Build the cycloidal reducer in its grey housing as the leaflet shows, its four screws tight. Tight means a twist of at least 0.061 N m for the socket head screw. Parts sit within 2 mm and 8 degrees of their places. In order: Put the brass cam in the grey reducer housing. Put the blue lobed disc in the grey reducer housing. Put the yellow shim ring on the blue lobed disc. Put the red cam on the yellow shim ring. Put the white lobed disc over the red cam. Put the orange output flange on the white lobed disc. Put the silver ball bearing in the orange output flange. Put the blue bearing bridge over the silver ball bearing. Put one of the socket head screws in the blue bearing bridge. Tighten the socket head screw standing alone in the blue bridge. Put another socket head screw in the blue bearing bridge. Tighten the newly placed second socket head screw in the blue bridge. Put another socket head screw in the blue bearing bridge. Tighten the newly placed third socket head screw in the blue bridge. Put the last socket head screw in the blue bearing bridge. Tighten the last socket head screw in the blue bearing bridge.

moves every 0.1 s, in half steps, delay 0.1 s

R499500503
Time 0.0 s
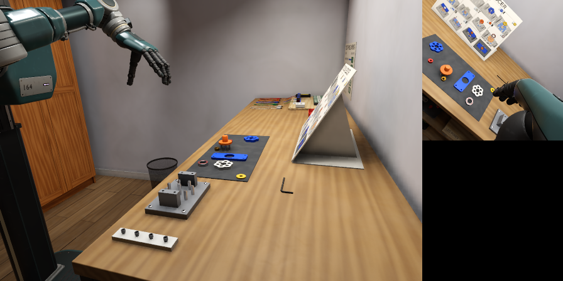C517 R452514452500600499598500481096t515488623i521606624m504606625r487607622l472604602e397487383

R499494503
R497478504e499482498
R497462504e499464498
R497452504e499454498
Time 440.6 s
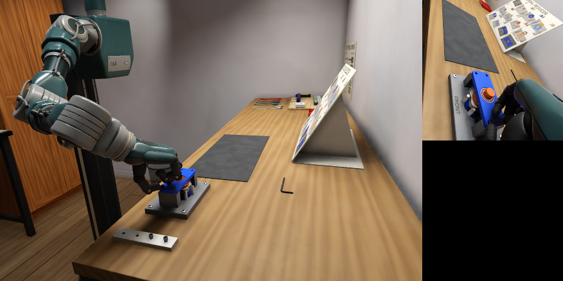C517 R471566383514599510580483558005t517533606i518561608m506543574r490541566l479539560e391524420

R499498503495500507500t500503500i500497500
R499498503488502513500t500505500i500495500
R499496503491502509500i500495500
Ri501495500
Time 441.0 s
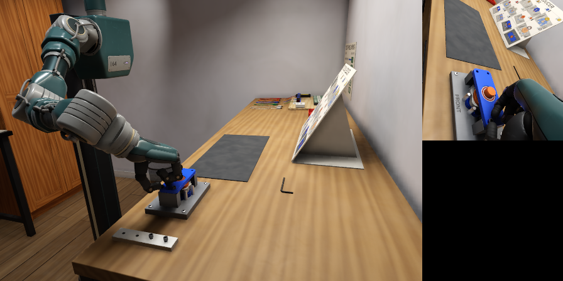C517 R471566382508600505581490558000t517536606i518558608m506543574r490541566l479539560e391524419

Rt501497500i501495500
Ri500499499
Rt501501498i501496497m500500499r500500499l500500499
Rt500504498i501496497m500500498l500500498
Rm500500498r500500498
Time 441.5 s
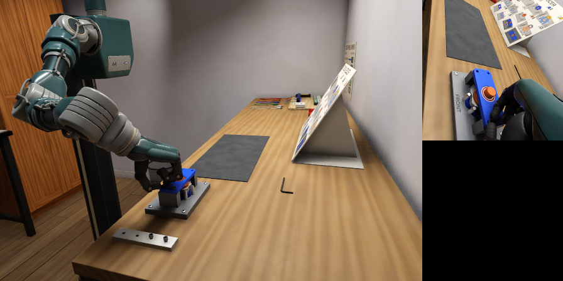C517 R471566382508600505581491558000t518536605i519554608m506543574r490541565l478539559e391523419

Rt500504499i500496498m500500498
Ri500495498l501500499
Rt500505498i501494497m500500499r500500499
Rt501506497i502493496m500500499l500500499
Ri502492496r500500499
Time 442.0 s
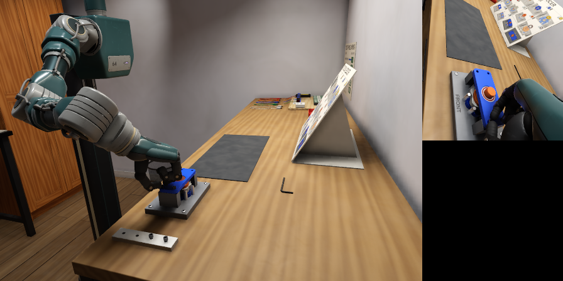C517 R471566383508600505581491558000t518536606i519554608m506543571r490541563l479539557e391523419

Rt500507497m500500499r500500499
Rt500507496i500491495m500500499l500501499
Rt501508496m500500499r500500499
Rt501509495i501490494m500500499
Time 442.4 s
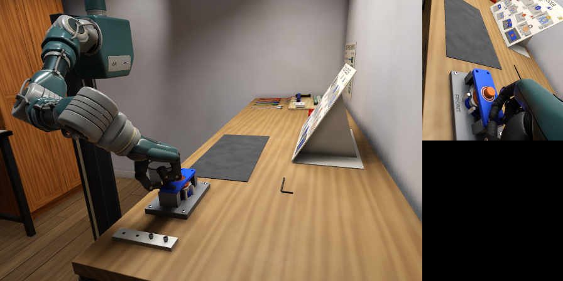C517 R471566382508600505581491558000t517536606i519554608m506544570r490541562l478540556e391523419

hold
Rt501510494i502489493m500500499r500501499l501500499
hold
Rt502511494i501488492
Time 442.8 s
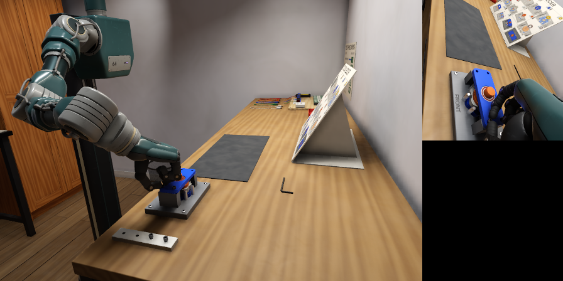C517 R471566382508600505581491558000t517536606i521554608m506544569r490541562l479540556e391523419

hold
Rt503512493i503487492m500500499r500500499
R498500501500508500500
R496500502500516500500t502514492i503486491l500500499
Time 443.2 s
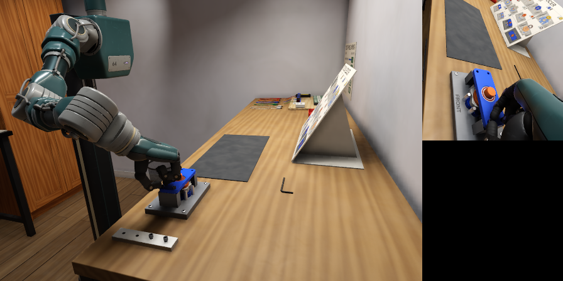C517 R471566382508600505581491558000t518536606i519554608m506543568r490541561l479540555e391523419

R496500502500520500500
R497500504500520500500i503485490m500501499
R497500504500520500500t501515491i504484489r499501499
R497500504500520500500
